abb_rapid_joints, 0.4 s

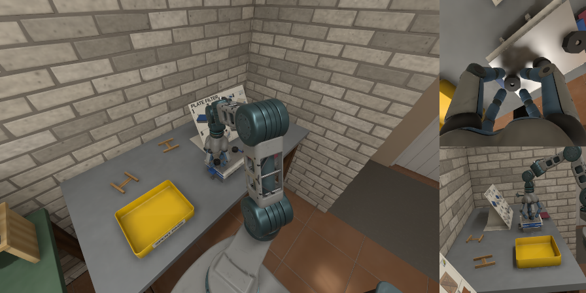R joints 79 -60 13 108 0 59 152, 430 -280 105, 0 0 -100, -99 -16 0, 48, tips 0 -34 157, 33 0 157, 0 33 157, -33 0 157. Torso joints 575. Base. Camera 1 105 705, 55 -51 -66, -69 -73 0
MoveAbsJ [78.8,-59.6,13.0,108.2,-0.1,58.9,151.8], vmax, fine, tool0;
g_MoveTo 47.8;
Set_thumb [0.0,-33.7,157.1];
Set_index [33.0,0.0,157.2];
Set_middle [0.0,33.0,156.9];
Set_ring [-32.8,0.0,157.4];
Set_torso [575.3];
Set_base [0.0,0.0,0.0];

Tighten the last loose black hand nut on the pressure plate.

MoveAbsJ [79.9,-60.9,13.3,107.2,-0.1,59.5,120.6], vmax, fine, tool0;
g_MoveTo 48.8;
Set_thumb [0.0,-33.7,157.4];
Set_index [33.8,0.0,157.2];
Set_middle [0.0,33.8,156.8];
Set_ring [-33.5,0.0,157.4];
